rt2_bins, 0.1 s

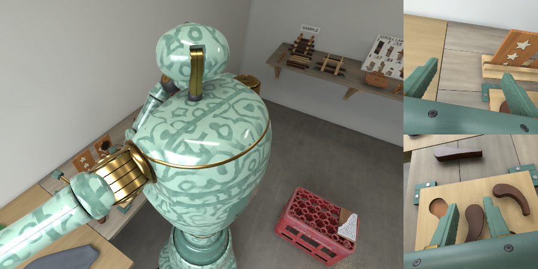R 348 182 847, -20 72 -67, 96 27 0, 36. L 398 330 930, 82 7 -57, 8 -100 -1, 90. Base. Camera -262 324 1667, 47 -53 -71, -73 -69 3

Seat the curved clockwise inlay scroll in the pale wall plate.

0 127 124 141 121 127 125 173 128 128 128 128 128 128 46 128 128 128
